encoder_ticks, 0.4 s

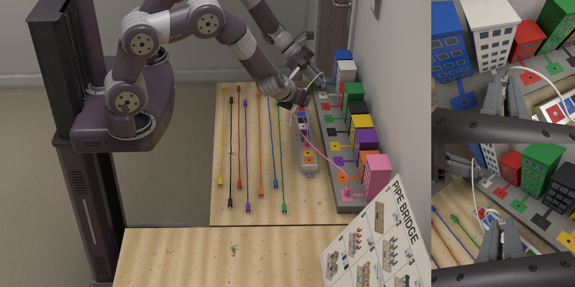R joints -13 21 47 81 112 30 39, 545 31 132, 48 58 -65, 77 -64 0, 11. L joints 17 39 39 72 106 37 37, 623 230 84, 69 -39 -61, -50 -87 0, 11. Torso joints 694. Base. Camera 364 -1375 1049, -5 79 -61, 100 3 -5
1897,2285,2584,2970,3317,2384,2493,11,2245,2493,2490,2870,3255,2467,2466,11,694,0,0,2048

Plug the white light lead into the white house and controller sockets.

1899,2340,2620,2909,3362,2398,2439,0,2245,2493,2490,2870,3255,2467,2466,0,694,0,0,2048
